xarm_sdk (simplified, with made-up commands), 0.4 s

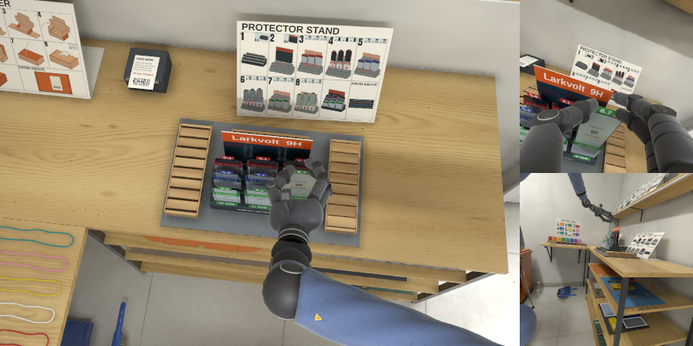R 914 -134 1180, 90 -13 -42, -1 -96 27, 26, tips 0 -25 176, 15 21 178, -15 26 178. Base. Camera 518 -47 2200, 36 0 -93, 1 -100 0
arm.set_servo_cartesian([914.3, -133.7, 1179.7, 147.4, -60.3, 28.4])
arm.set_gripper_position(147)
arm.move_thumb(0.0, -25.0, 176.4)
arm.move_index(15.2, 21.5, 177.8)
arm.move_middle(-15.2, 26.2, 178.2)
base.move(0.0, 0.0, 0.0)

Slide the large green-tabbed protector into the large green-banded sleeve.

arm.set_servo_cartesian([909.4, -134.4, 1121.5, 147.4, -60.3, 28.4])
arm.set_gripper_position(64)
arm.move_thumb(0.0, -22.2, 175.6)
arm.move_index(15.2, 21.4, 177.9)
arm.move_middle(-15.2, 22.1, 177.2)
base.move(-0.1, 0.0, 0.0)
